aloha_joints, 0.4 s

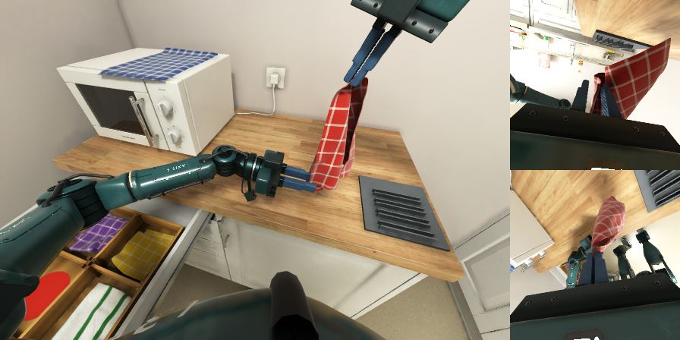R joints 124 34 -89 87 -61 93 -92, 461 -103 492, 15 27 -95, -46 -83 -31, 2. L joints 59 33 -73 96 -38 37 -79, 435 -73 268, -10 -99 -11, 100 -10 1, 23. Torso joints 409. Base. Head 8 42. Camera 112 12 584, 73 10 -67, 14 -99 0
[1.036, 0.574, -1.278, 1.679, -0.670, 0.651, -1.376, 0.21, 2.171, 0.595, -1.555, 1.524, -1.057, 1.619, -1.604, 0.02, 0.409, 0.000, 0.000, 0.000, 0.141, 0.735]

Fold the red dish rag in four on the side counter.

[1.037, 0.568, -1.282, 1.678, -0.674, 0.645, -1.373, 0.21, 2.171, 0.596, -1.555, 1.524, -1.057, 1.619, -1.605, 0.00, 0.409, 0.000, 0.000, 0.000, 0.144, 0.733]
